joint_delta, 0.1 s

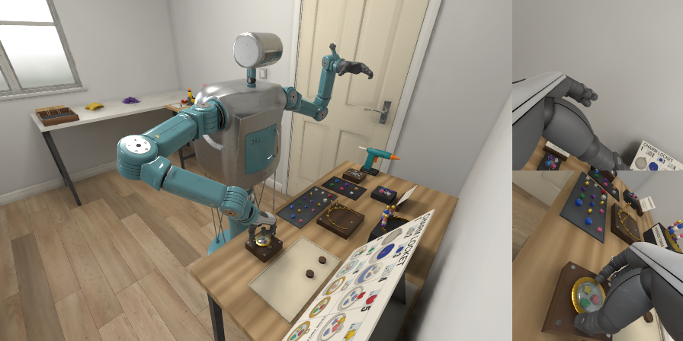R joints 93 76 -112 115 105 -36 -47, 401 -279 43, 0 -1 -100, 35 94 -1, 33, tips 15 14 125, 15 81 126, 6 44 67. L joints 18 62 62 132 100 -83 90, 353 347 498, 45 -86 -24, -89 -46 -2, 96, tips 15 12 123, 21 -106 124, 4 -106 125. Torso joints 278. Base. Camera 783 -726 636, -59 64 -49, 73 68 0

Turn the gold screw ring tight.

R503529482562288560813485t502513499i501487499m500500498 B500500500
